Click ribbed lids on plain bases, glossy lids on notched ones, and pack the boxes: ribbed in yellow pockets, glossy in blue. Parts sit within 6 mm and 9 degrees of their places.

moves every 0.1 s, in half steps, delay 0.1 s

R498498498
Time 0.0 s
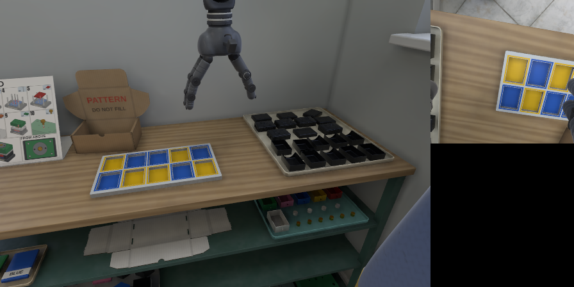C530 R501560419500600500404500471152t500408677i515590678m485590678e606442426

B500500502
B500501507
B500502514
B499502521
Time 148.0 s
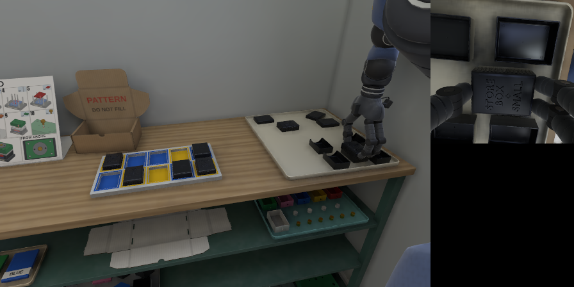C530 R616614439500600500520500402072t500453676i515547678m485547678e588422413

R498512498
R498514498
R498516498
R498516498
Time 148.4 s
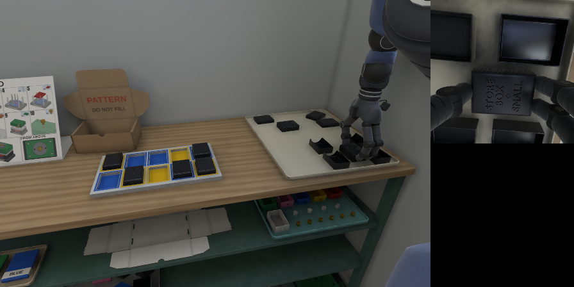C530 R615617440500600500520500402072t500453676i515547678m485547678e589425415

R498514498
R498512498
R498496498
R498478498
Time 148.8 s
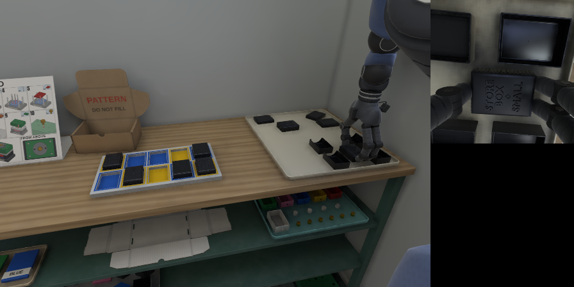C530 R615618440500600500520500402071t500453676i515547677m485547678e589426416

R498458498
R497444495
R483450493
R471462492
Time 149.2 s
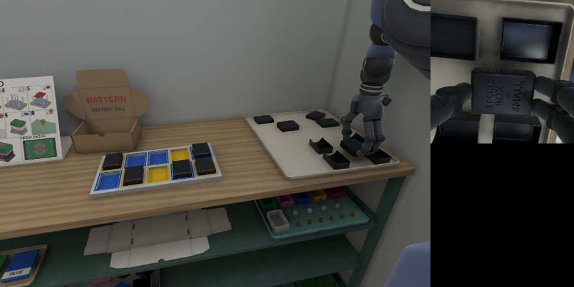C530 R615611440500600500520500402072t500453676i515547677m485547678e587420412

R478480496
hold
R498498500
hold
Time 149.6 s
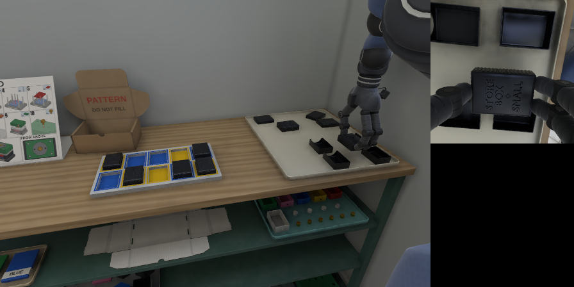C530 R611607439500600500520500402072t500453676i515547677m485547678e584416409

hold
R469492492e472502509
R437490487e427500518
R405490483e413496515
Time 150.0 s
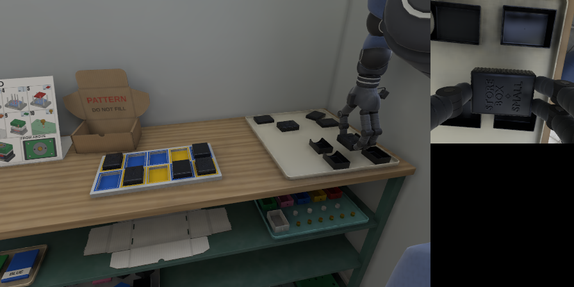C530 R609606439499600500520500402072t500453676i515547677m485547678e582415409

R387492482e430490502
R380490480e444488495
R380490478e448488494
R378490478e452490495
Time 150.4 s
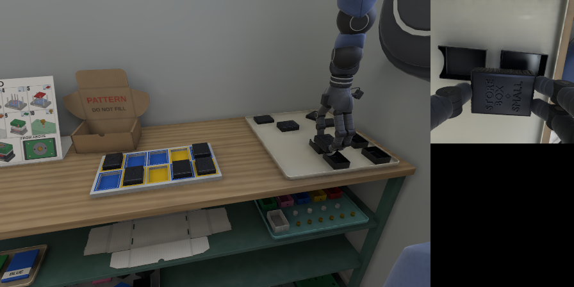C530 R586605436500600500520500402071t500453676i515547677m485547678e565412409

R376492479e454494497
R376494479e456496497
R377496482e457500500
R378496480e459504502
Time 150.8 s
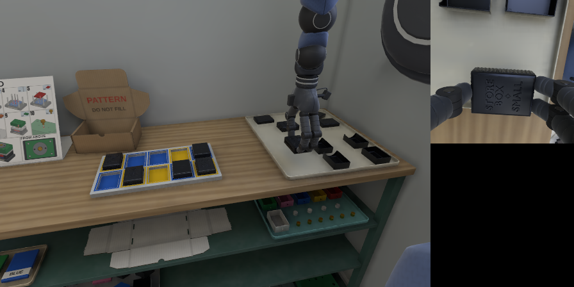C530 R560603431500600500520500402071t500453676i515547677m485547678e555408407

R378496480
R378498480
R378498480
R380500480
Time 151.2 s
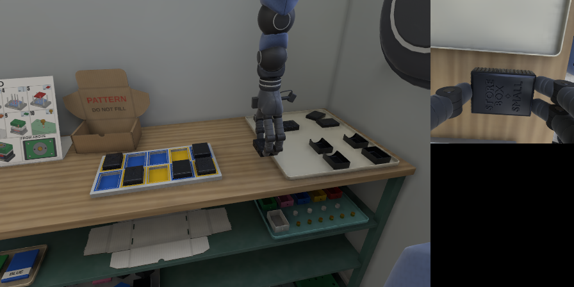C530 R533603428500600500519500402071t500453676i515547677m485547678e545408406

R380502480
R378502480
R378502480
R380504480
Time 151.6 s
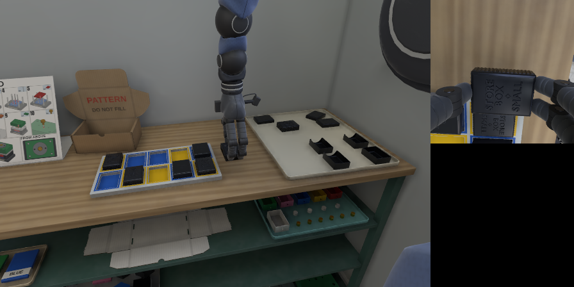C530 R506604424500600500519500402071t500453676i515547677m485547678e536411408

R380504480
R382506480
R382506480e459554531
R383508481e457560530
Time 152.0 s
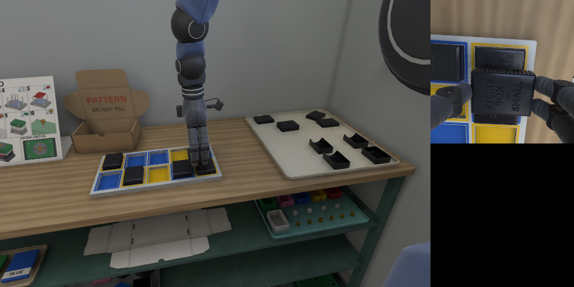C530 R479605419500600500519500402071t500453676i515547677m485547678e526418411

R387508482
R407506486
R431502486
R467500491
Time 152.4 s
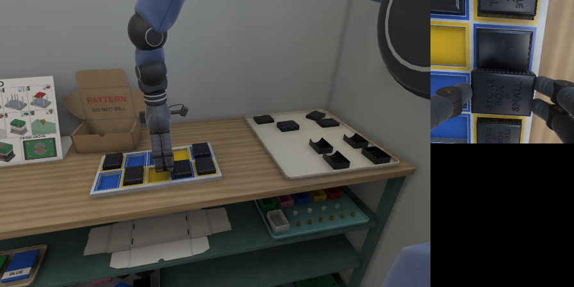C530 R455607416500600500519500402071t500453676i515547677m485547678e517428416

R493498496
hold
hold
hold
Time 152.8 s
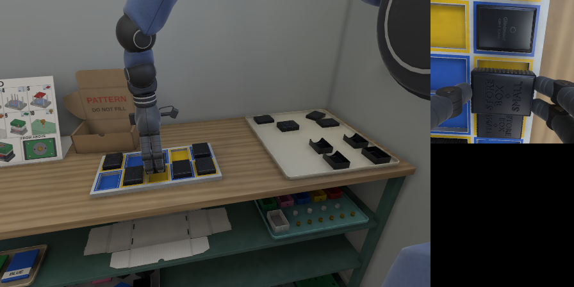C530 R451608415500600500519500402071t500453676i515547677m485547678e515431417

hold
R504498499
hold
R504496499
R504496499
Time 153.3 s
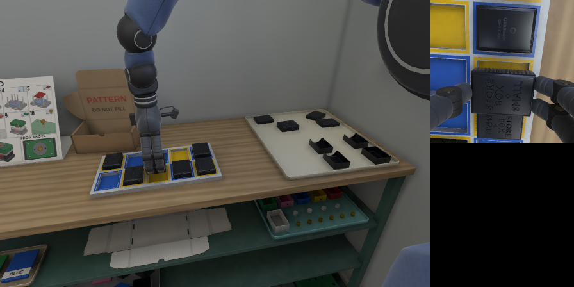C530 R451608415500600500519500402071t500453676i515547677m485547678e516431417

hold
hold
R502512498
R502528498
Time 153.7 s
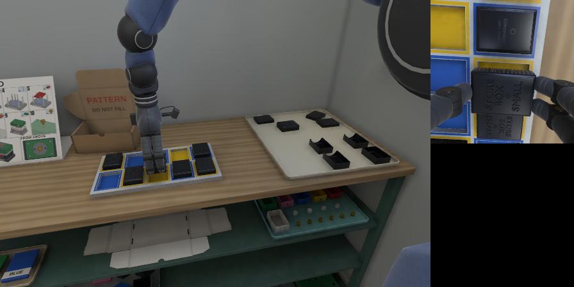C530 R451608415500600500519500402071t500453676i515547677m485547678e516431417

R502532498
R502526498
R502518498
R502510498
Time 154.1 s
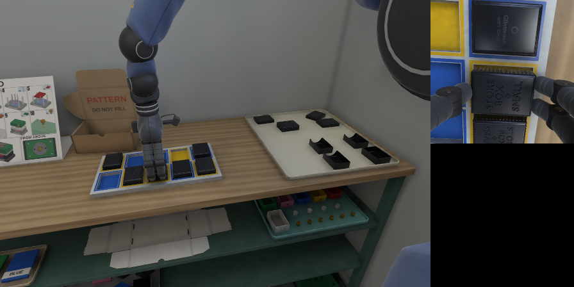C530 R451615415500600500519500402071t500453676i515547677m485547678e514436419

hold
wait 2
R502498498t500521496i500484498m500484498
Rt500507500i500494500m500494500
Rt500499500i500501500m500501500
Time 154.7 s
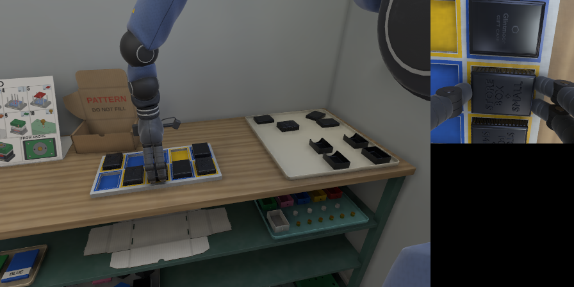C530 R451617415500600500519500402072t500452676i515547678m485547678e513438420

R502496498t500498500i500502500m500502500
R502492498t500498500i500503500m500504500
R502484498t500497500i500504500m500504500
R502470498e498484489
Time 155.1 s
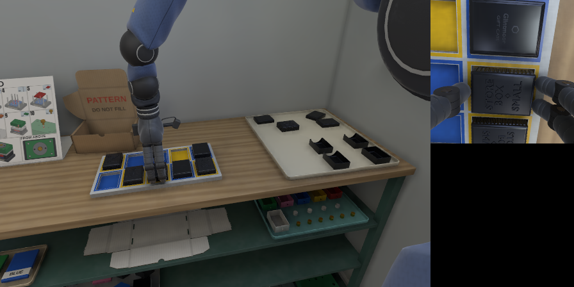C530 R451616415500600500519500402078t500449676i515549678m485550678e513438420

R504458499i500502500
R519450508
R539448518
R569454532
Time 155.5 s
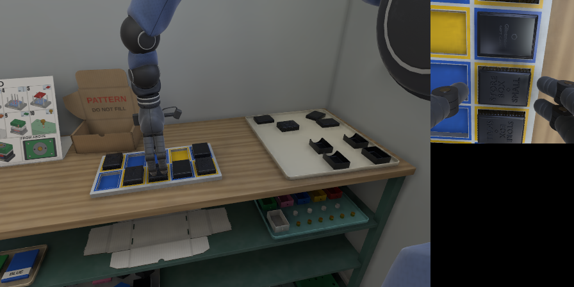C530 R454607416500600500519500402082t500447676i515552678m485552678e516430417

R595464547
R609476554e548462485
R613482557
R613488557500500498500
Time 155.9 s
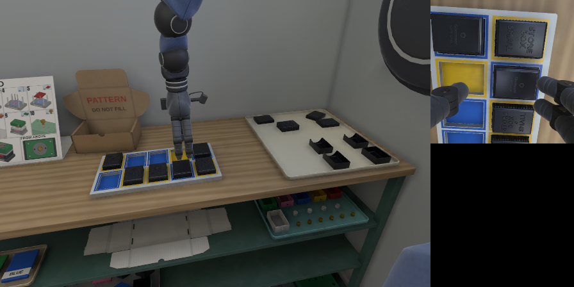C530 R474601427499600500519500402082t500447676i515552678m485552678e528419412

R615492558
R615494558
R615494558
R615496558e528498504
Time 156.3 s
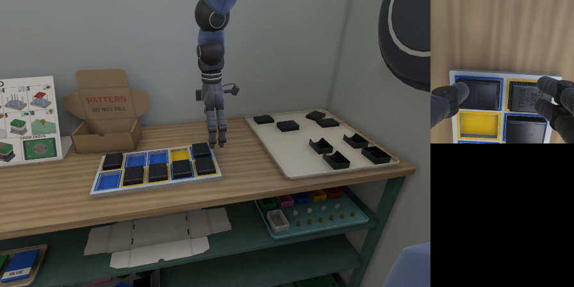C530 R498600440500600500520500402082t500447676i515552678m485552678e538414410

R613498557e525502505
R613500557e527508509
R613500557
R613500557
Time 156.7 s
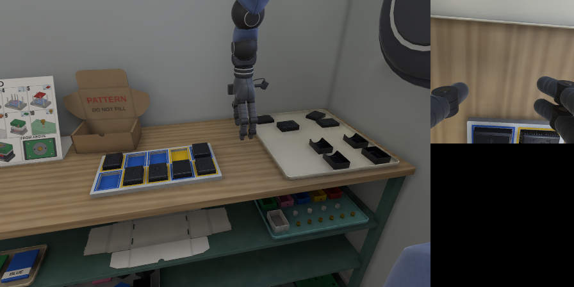C530 R523600453500600500519500402082t500447676i515552678m485552678e546412410

R613500557500502500500
R613502555
R613502557
R611504557
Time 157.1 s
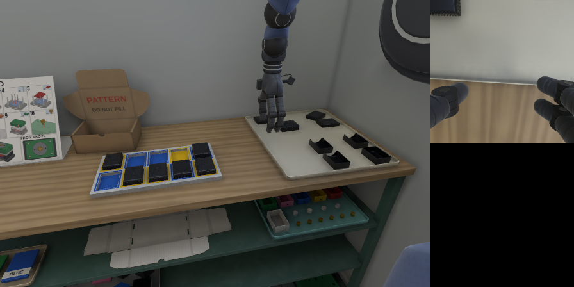C530 R547601465499600499519499402082t500447676i515552678m485552678e554414412

R611504557
R611504557
R613504557
R611506555
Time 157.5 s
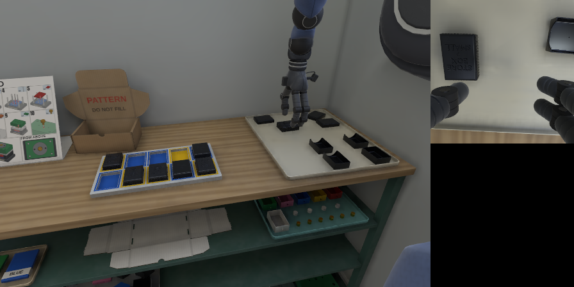C530 R572603479499600499519499402082t500447676i515552678m485552678e562420416

R611506555502502498500
R611506557
R611506555
R609506554
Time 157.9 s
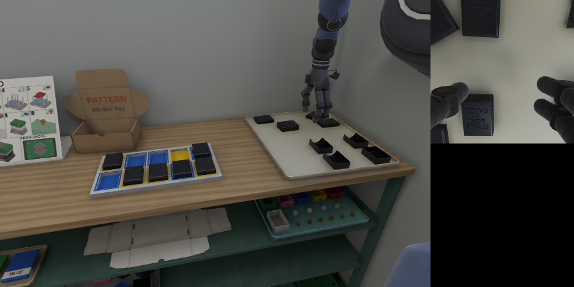C530 R596605491499600499518499402082t500447676i515552678m485552678e571428421

R604506553
R585504543
R563502531e546544513
R532500514e533528507
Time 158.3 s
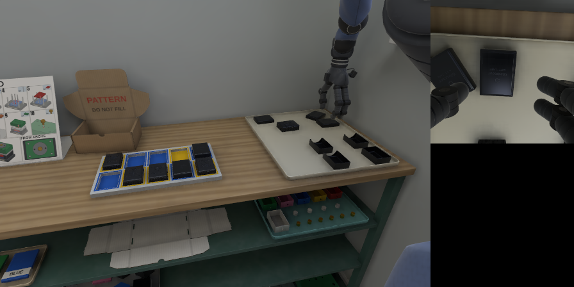C530 R617607502499600499518499402082t500447676i515552678m485552678e582438425

hold
hold
hold
hold
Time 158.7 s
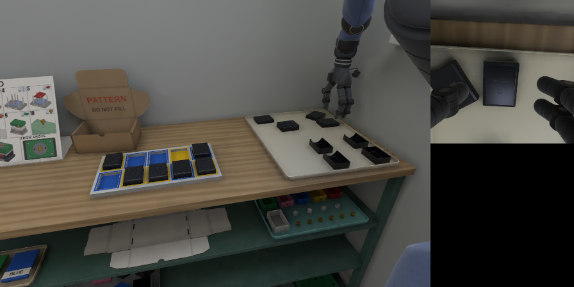C530 R620607503500600500518500402082t500447676i515552678m485552678e586440425

R500496498
hold
R496494497
hold
